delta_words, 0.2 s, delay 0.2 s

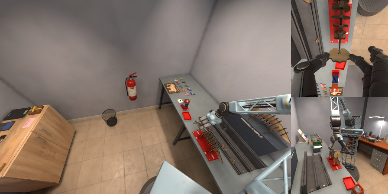R 550 793 441, -5 99 12, -98 -2 -19, 58, tips 0 -42 175, 30 95 176, 0 39 178, -30 94 176. Base. Camera 978, 0 71 70, 100 0 0

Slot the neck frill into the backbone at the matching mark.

R left 4 down 16 near 1 ccw 1 close 15t500529491i500501500m500457484r500500500 B500500500
